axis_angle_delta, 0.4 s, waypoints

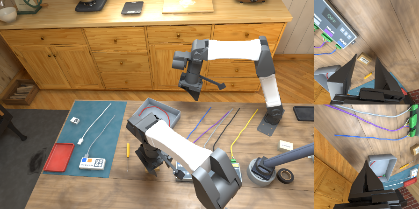R 370 -93 147, 4 20 -98, -33 93 17, 0. L 295 268 126, 1 -2 -100, 30 95 -2, 53. Camera 65 488 880, 45 -47 -76, -78 -63 -8

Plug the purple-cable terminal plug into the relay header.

right position: -4.7 9.0 -2.0; rotation: 0.44 0.54 0.71 18.9; gripper: 0.0
left position: 2.2 6.9 1.5; rotation: -0.02 -0.01 1.00 16.6
